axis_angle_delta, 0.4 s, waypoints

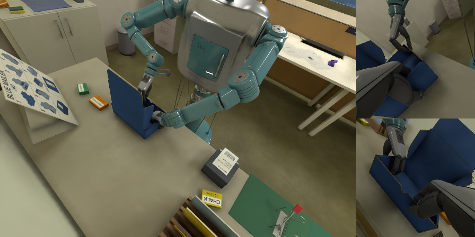R 402 -183 58, 10 2 -99, 99 10 10, 0, tips 17 42 124, 21 54 125, 2 51 124. L 478 -21 22, 0 -7 -100, 15 99 -7, 23, tips 16 -34 122, 21 -73 125, 4 -72 125. Base. Camera 902 276 728, -58 -27 -77, -56 81 15

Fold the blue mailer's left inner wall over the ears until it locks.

right position: 0.0 -0.2 -0.8; rotation: -0.38 0.87 -0.32 0.7; thumb: 0.4 3.6 -2.2; index: -0.1 -2.4 -1.3; middle: 0.3 -1.0 -0.5
left position: 0.1 0.0 0.1; rotation: -0.99 0.16 0.01 3.0; gripper: 0.3; thumb: 0.2 -1.7 -0.5; index: -0.1 1.6 -0.3; middle: 0.0 0.7 -0.2
base: 0.0 0.0 0.0
